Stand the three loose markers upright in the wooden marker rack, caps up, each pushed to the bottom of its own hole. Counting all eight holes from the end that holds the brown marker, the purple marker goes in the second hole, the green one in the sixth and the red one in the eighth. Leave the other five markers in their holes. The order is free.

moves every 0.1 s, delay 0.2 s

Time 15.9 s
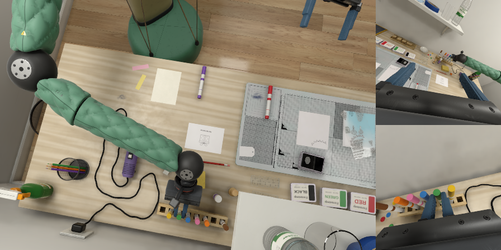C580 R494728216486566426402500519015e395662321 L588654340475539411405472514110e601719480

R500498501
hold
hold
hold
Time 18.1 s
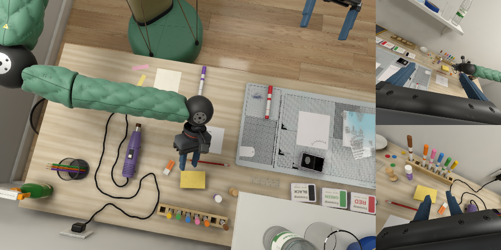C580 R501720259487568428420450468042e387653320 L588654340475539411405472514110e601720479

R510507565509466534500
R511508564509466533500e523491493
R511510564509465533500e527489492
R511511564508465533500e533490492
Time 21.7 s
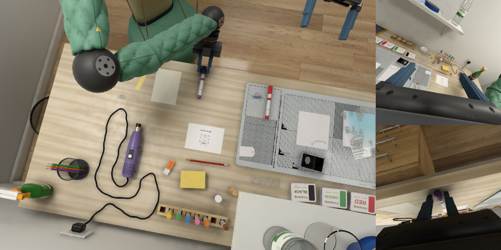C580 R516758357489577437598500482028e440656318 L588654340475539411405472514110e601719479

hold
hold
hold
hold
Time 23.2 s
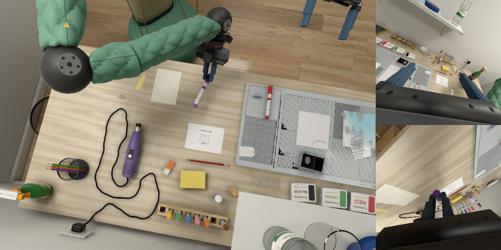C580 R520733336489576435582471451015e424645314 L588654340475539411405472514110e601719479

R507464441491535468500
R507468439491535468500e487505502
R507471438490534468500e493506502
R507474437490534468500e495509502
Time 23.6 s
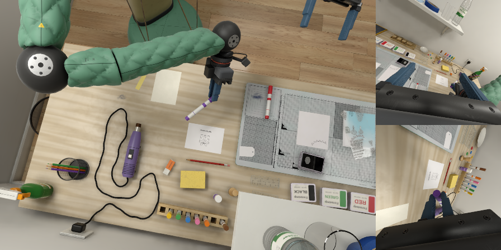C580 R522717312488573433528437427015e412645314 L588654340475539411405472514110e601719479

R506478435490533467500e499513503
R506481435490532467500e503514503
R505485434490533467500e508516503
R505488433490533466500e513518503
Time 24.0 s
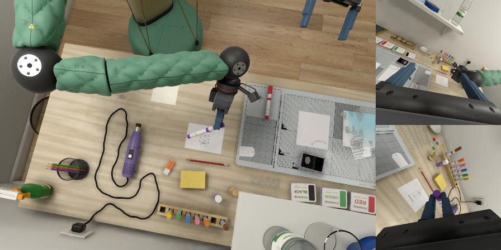C580 R525706285486570430461431439015e408648315 L588654340475539411405472514110e601719479

R505493434490531466500
R503495432490531465500
R501498431490530467500e524508501
R501499432491527470500e529493497
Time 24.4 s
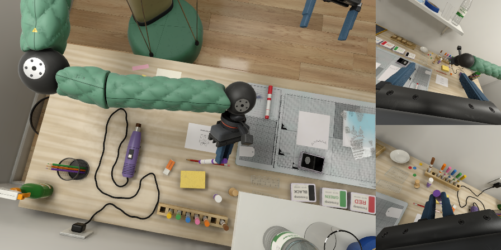C580 R527702256486567427412457478015e410653316 L588654340475539411405472514110e601719479

R500499437493518480500e530486496
R498502443496509490500e530494499
R497510454e530502501
R497519466e528508503
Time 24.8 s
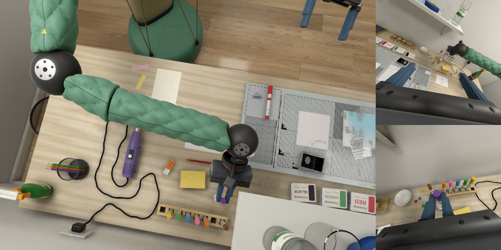C580 R526702227484565425402496517015e417652316 L588654340475539411405472514110e601719479

R498527477e527503502
R499529484500499500500e526502502
R500525491e524506503
R500519497
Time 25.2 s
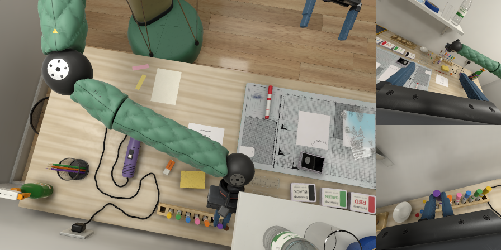C580 R525709211484564425402500520015e424652316 L588654340475539411405472514110e601719480

R500509501
hold
hold
hold
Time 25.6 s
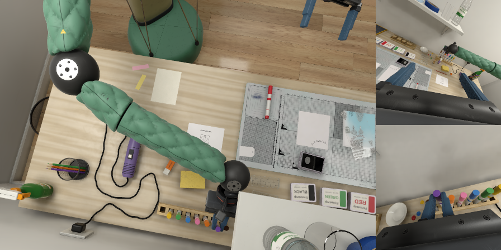C580 R524718208485564425402500520015e427653316 L588654340475539411405472514110e601719479

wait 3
R501497502
R501497503
hold
hold
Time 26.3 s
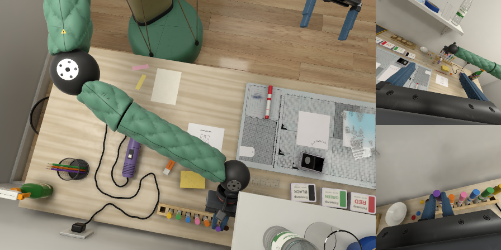C580 R525718208485565425402500520015e428653316 L588654340475539411405472514110e601719479

hold
R500499501
R501500502499500500500
R501502502
R501503502
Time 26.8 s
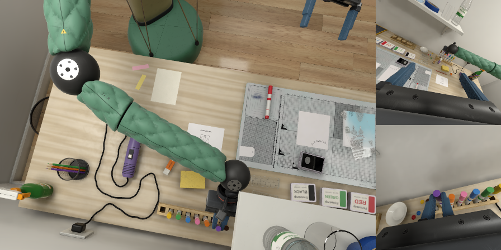C580 R525719208485564425402500520015e428653316 L588654340475539411405472514110e601719479

R500503502
R500503502
R500503501
R500504501
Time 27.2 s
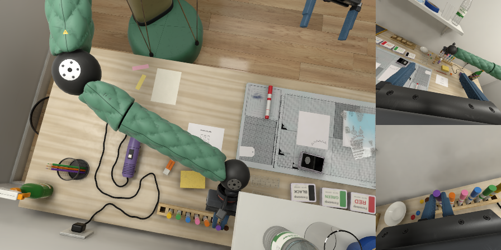C580 R525721208485564425402500520015e428655316 L588654340475539411405472514110e601719479

R500504502
R500503502
R500503502
R500503502
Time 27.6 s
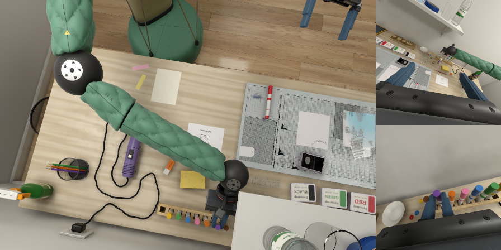C580 R525723208485564425402500520015e429656317 L588654340475539411405472514110e601719479

R500504502
R500504501e516501502
R500504501e516498502
R501502501e517498502
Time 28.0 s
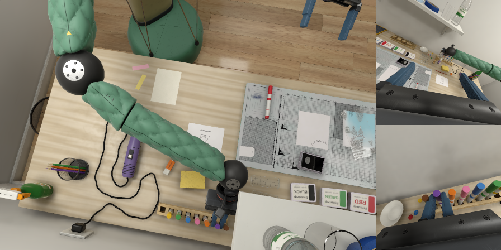C580 R525726208485564425402500520015e429657317 L588654340475539411405472514110e601719479

R500503502e516501502
R500504502
R499504501
R500504502
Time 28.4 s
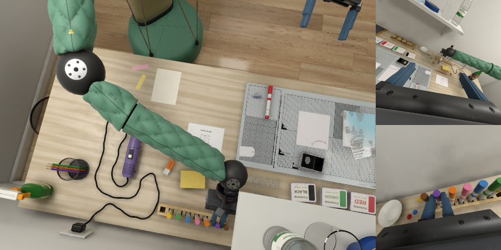C580 R525728208485564424402500519015e431655317 L588654340475539411405472514110e601719480

R500498502
hold
R499498501
hold
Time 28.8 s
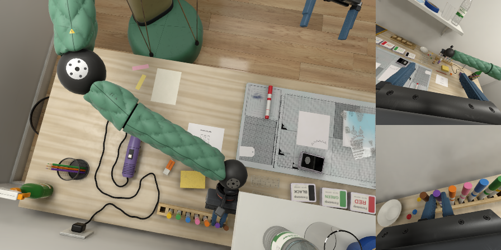C580 R525729208485564424402500519015e431655317 L588654340475539411405472514110e601719479

hold
hold
R500498501500500500510
R500498501500500500506
hold
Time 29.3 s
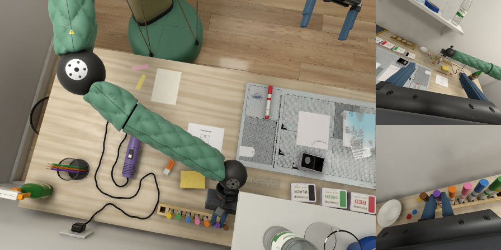C580 R525729208485564425402500519015e431655317 L588654340475539411405472514110e601719479

hold
R500496503
R501492507
R502487514
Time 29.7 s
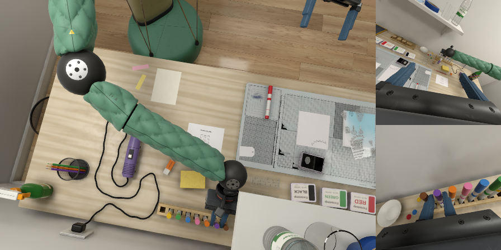C580 R525729208485564425402500519021e431655317 L588654340475539411405472514110e601719479

R506482526500499501500
R511479537501497503505
R519482549503489512500
R524488557506480523510
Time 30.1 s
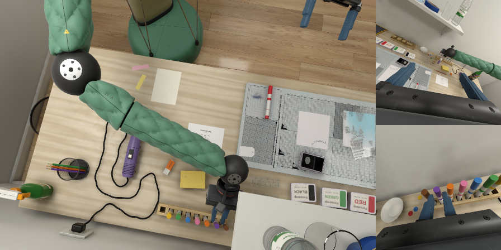C580 R526725214485564425402500519021e427653316 L588654340475539411405472514110e601719479

R528494561508473531500e520484497
R528498559508470534506
R529500558508468535500
R528502557509468535505
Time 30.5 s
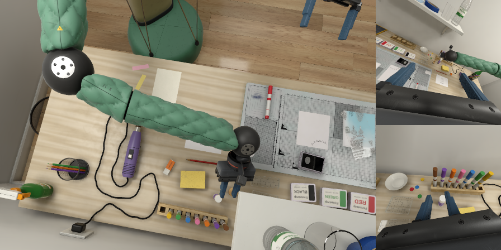C580 R535720235486565425404472493031e426647315 L588654340475539411405472514110e601720480

R529503558509467536500
R528504558509468535503
R529506558509467534500e542485504
R528507557508467534500
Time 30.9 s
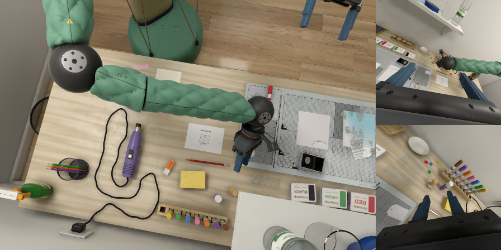C580 R546721258487567427442435451042e435640314 L588654340475539411405472514110e601720479

R528508557508467534500
R528510557508467534500
R528511555508467533500
R527511555508467533500
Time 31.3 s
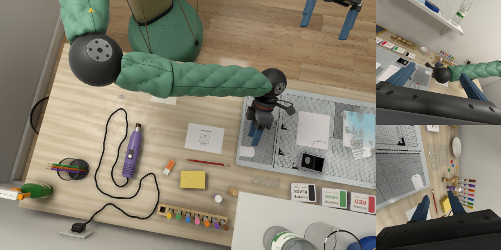C580 R558725282488569429507429430045e450632315 L588654340475539411405472514110e601720479

R527513556508466533500
R527514553508466532500
R527517554508466532500
R526519554508468530500
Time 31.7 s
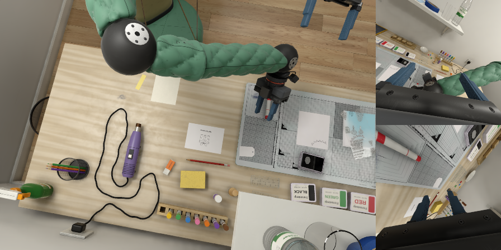C580 R570730305488571430568455442045e469628321 L588654340475539411405472514110e601720479

R522519547506476522500
R518518540503485513500
R513515529501493506500
R507511519501498502500
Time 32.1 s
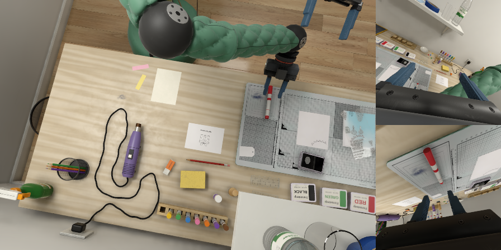C580 R581739326488573433597495477045e488627330 L588654341475539411405472514110e601720479

R502505508
hold
hold
hold
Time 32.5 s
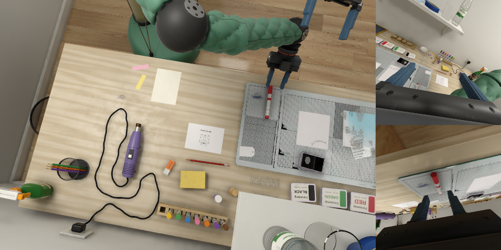C580 R586744335488573433599501484045e495631334 L588654340475539411405472514110e601720479

hold
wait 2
R497499499
hold
hold
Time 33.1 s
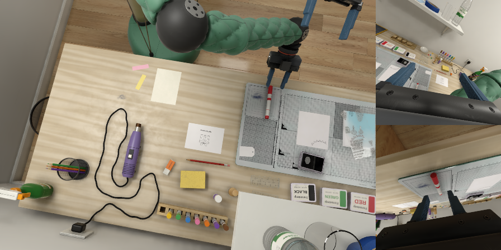C580 R586744335488573433599500484045e495631334 L588654340475539411405472514110e601720479

hold
R498504500
R498511500
R498520500
R498525500500501500483
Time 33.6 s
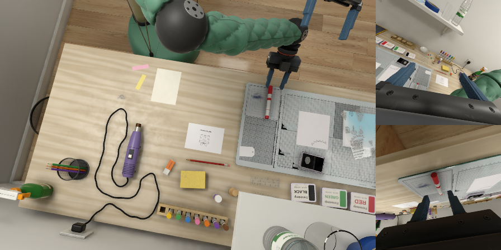C580 R585745335488573433599500483045e494631334 L588654340475539411405472514110e601720479

R498523500
R498515500
R498506501
hold
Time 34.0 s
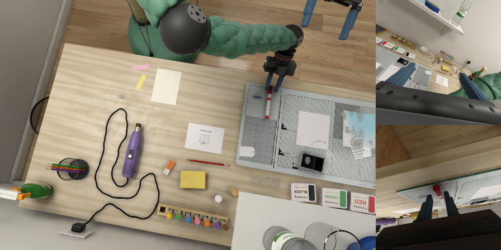C580 R585754335487573433598501482028e496638336 L588654340475539411405472514110e601720479

hold
R499498500500500499472
hold
hold
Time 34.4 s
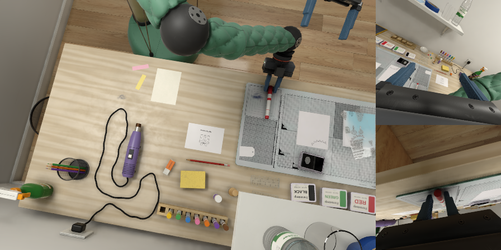C580 R585756335488573433598501483028e496640337 L588654340475539411405472514110e601720479

hold
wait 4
R496492499
R493484496
R486474490499501499500
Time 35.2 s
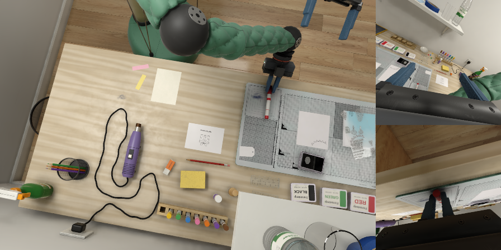C580 R585756335488573433598500483015e496639336 L588654340475539411405472514110e601720479

R478467484499504496500
R468460477498513488500
R461456471496523480500
R456456466494530474500
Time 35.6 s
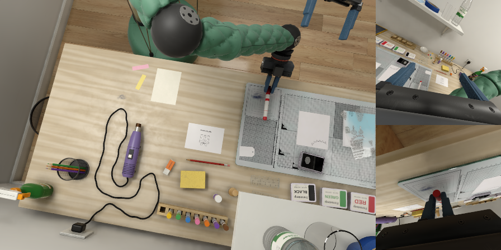C580 R580747331489573433598497481015e490632331 L588654340475539411405472514110e601720479

R455461465494531472500
R453464463493533470500
R451465460493534469500
R450468459493533469500e437501485
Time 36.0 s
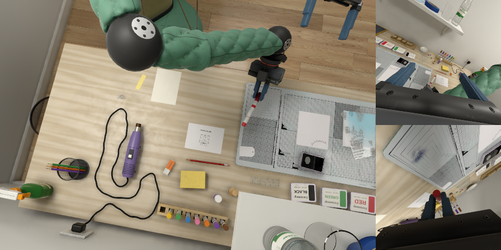C580 R563730318488573432578464448015e467625320 L588654340475539411405472514110e601720479

R450471458493532469500
R451475458493532470500
R450478457493533470500 L499499501
R450480455493533469500
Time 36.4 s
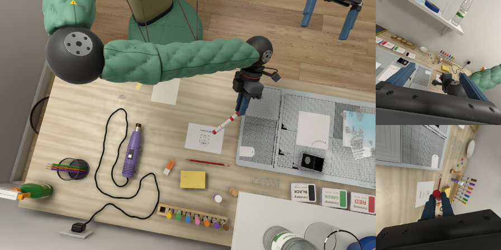C580 R543717301488572431522434428015e437624313 L588653340475539411405472514110e601719479

R450483455493532469500e443511502
R452485454493531469500e448512505
R453487452492532469500e452513507
R453490451492532469500e459512508
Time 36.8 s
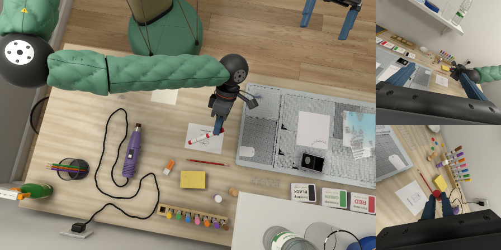C580 R522709282487571431459432439015e410628312 L588654340475539411405472514110e601720479

R453494449492532468500
R457495449493531469500
R457497446493531469500
R461498446493526473500e481511507
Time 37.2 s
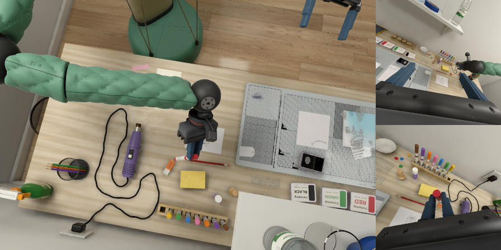C580 R502705261487570429412458476015e388632316 L588654340475539411405472514110e601720480

R464501445494521479500e491509504
R472507450497512488500e501509501
R478516457499505495500e508510499
R486522464
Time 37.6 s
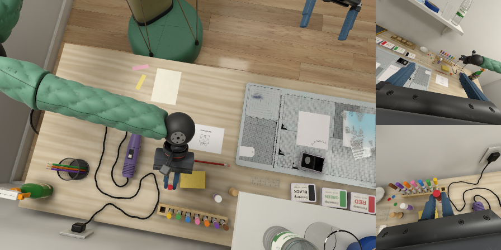C580 R485706237486569429401495515015e377637319 L588654340475539411405472514110e601720480

R491524471
R495521481
R498514489
R500506496
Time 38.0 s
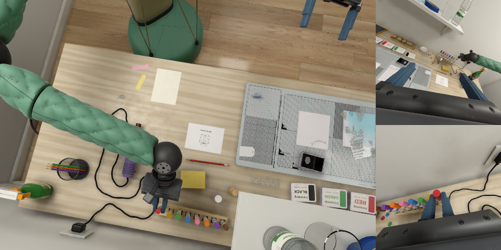C580 R478715220486569429402500520015e379640320 L588654340475539411405472514110e601719480

hold
R501498502
hold
L500499501
